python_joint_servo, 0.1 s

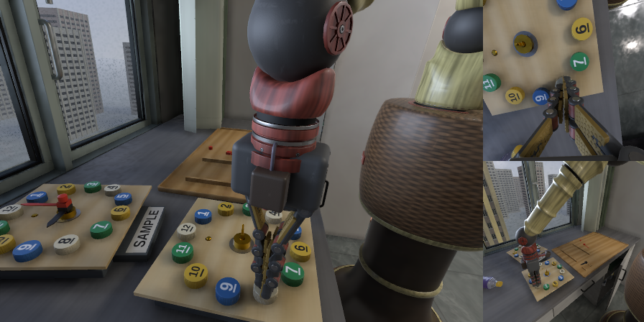R joints -62 40 29 68 0 42 -29, 347 605 80, 0 0 -100, -100 -2 0, 0. Torso joints 263. Base. Camera 300 835 334, 33 -86 -39, -92 -38 5
arm.servo_j([-1.088, 0.702, 0.514, 1.195, 0.000, 0.725, -0.497])
arm.gripper.move(0.000)
torso.move(0.263)
base.move(0.000, 0.000, 0.000)

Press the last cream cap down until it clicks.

arm.servo_j([-1.064, 0.764, 0.476, 1.122, 0.002, 0.776, -0.523])
